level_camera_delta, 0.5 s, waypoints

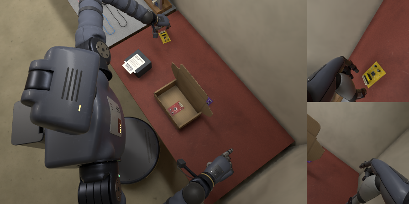R 240 871 37, 34 91 25, 73 -42 54, 72, tips 15 -12 123, 15 105 124, 6 44 75, -10 40 66, -21 39 60. L 15 1054 818, -10 97 24, -94 -1 -33, 30, tips 15 -15 124, 15 -78 125, 6 -43 74, -10 -41 66, -21 -39 59. Base. Camera 1115, -4 95 31, 100 4 0

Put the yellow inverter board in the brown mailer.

R500500500500500500501t500500500i500500501m500500500r500500500l501500500 L502511518501495497499t500500500i500501500m500500500r500500500l500500500 B500500500
